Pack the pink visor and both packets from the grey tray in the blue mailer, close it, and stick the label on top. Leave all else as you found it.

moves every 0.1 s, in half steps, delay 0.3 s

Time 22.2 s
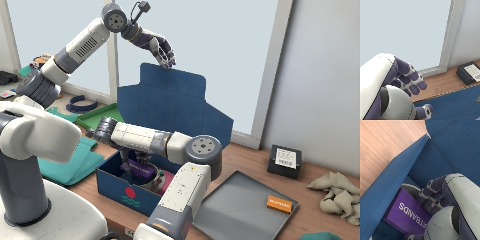C529 R468670459519598491544500590050t515514624i521579625m504579626r487573621l473575609e522616402 L495579479555580474454503411023t515472624i521434625m504434625r488434622l473432609e395595453

R500534500 L498512499
R500518500
hold
Rt501512499i499493499m500494498
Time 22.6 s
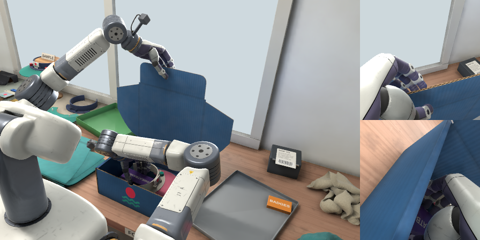C529 R468680458519598491544500590050t515514624i521579625m504579626r487573621l473575609e522621403 L494584479555580474454503411023t515472624i521434625m504434625r488434622l473432609e393599455

hold
hold
Le493488496
Le483472489
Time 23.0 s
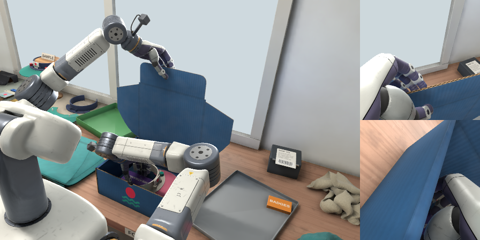C529 R468681458519598491544500590050t515513624i520579625m504578625r487573621l473575609e522621403 L494584479555580474454503412023t515472624i521434625m504434625r488434622l473432609e393599455

Le475460484
Le476456479
Le477456478
L500500500e478456476
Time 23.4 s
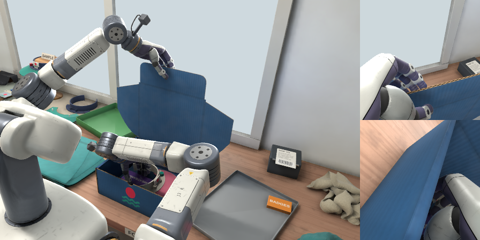C529 R468681458519598491544500590050t515513624i520579625m504578625r487573621l473575609e522621403 L495585479555580474453503412023t515472624i521434625m504434625r488434622l473432609e390595453

Le482456474
Le485456474
Le489462475
hold
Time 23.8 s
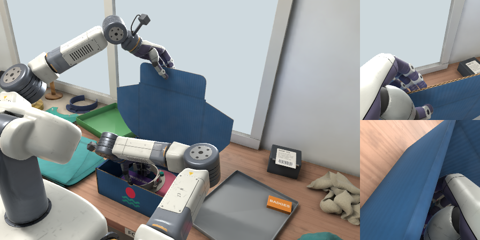C529 R468681458519598491544500590050t515513624i520579625m504578625r487573621l473575609e522621403 L495584479555580474453503412023t515472624i521434625m504434625r488434622l473432609e386587449

hold
hold
R500498500t501511499i500495500m501496499 Lt500496500i500502500m500504500r500504500l500504500
Rt500504500i500498500m500498500 L500500500t500494500i500503500m500505500r500505500l500505500
